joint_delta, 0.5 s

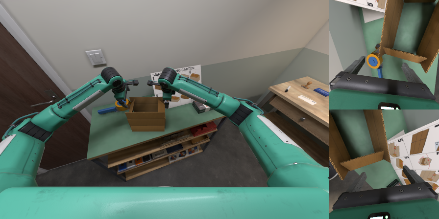R joints 68 16 -68 95 48 -98 -22, 650 -13 221, 37 0 -93, 93 -2 37, 110. L joints 60 43 -56 105 54 -93 -40, 652 238 223, 37 0 -93, -93 0 -37, 110. Torso joints 751. Base. Head 0 48. Camera 136 2 690, 67 0 -75, 0 -100 0

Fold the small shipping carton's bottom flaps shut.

R495482492484491507502500 L492493494501488504512500 B500500500
